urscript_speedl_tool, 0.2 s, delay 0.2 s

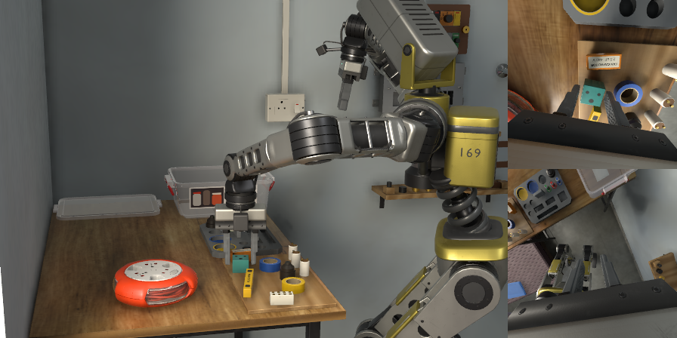R 240 271 1941, -17 99 0, 2 0 100, 30. L -25 558 1526, 1 100 0, 100 -1 4, 46. Base. Camera 594, 0 23 97, 100 -1 0

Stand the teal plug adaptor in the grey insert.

speedl(in_tool([0.000, 0.000, 0.000, 0.00, 0.00, 0.00]), a=5) # right
rq_move(186) # right
speedl(in_tool([0.000, 0.000, 0.000, 0.00, 0.00, 0.00]), a=5) # left
rq_move(149) # left
set_base([0.000, 0.000, 0.00])
